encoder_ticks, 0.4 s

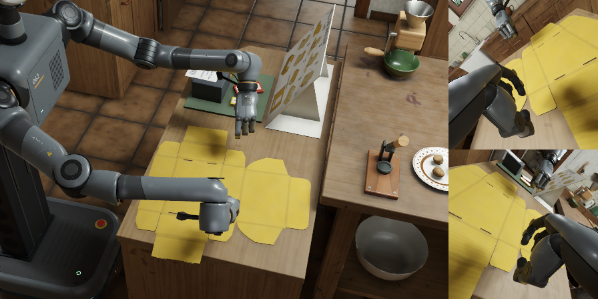R joints 68 41 -47 42 110 -81 -77, 698 -224 879, 2 11 -99, 10 99 11, 12, tips 17 27 108, 26 66 109, 6 44 75, -13 40 67. L joints 49 27 -15 68 74 -84 -55, 680 139 877, 4 -13 -99, -22 97 -14, 15, tips 17 -23 107, 26 -66 109, 6 -44 75, -13 -40 67. Torso joints 595. Base. Camera 861 -1195 2179, -12 69 -72, 98 21 4
2818,2512,1517,2526,3303,1127,1170,12,17,27,108,26,66,109,6,44,75,-13,40,67,2604,2352,1879,2822,2895,1090,1424,15,17,-23,107,26,-66,109,6,-44,75,-13,-40,67,595,0,0,2048

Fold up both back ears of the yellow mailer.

2771,2523,1518,2568,3291,1193,1206,12,17,27,108,26,66,109,6,44,75,-13,40,67,2584,2337,1867,2812,2884,1117,1405,8,17,-26,108,26,-65,109,6,-44,74,-13,-39,67,595,0,0,2048
